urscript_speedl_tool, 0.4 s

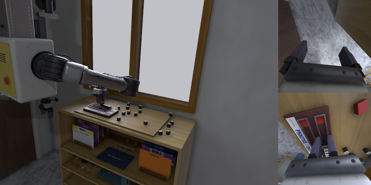R -247 454 1204, 0 100 0, 46 0 89, 19. L -693 632 1317, 0 100 0, 82 0 -58, 94. Base. Camera 1326, 2 29 96, 100 -6 0

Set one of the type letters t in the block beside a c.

speedl(in_tool([0.000, 0.000, 0.008, 0.00, 0.00, 0.00]), a=5) # right
rq_move(255) # right
speedl(in_tool([0.000, 0.000, 0.000, 0.00, 0.00, 0.00]), a=5) # left
rq_move(0) # left
set_base([0.000, 0.000, 0.000])
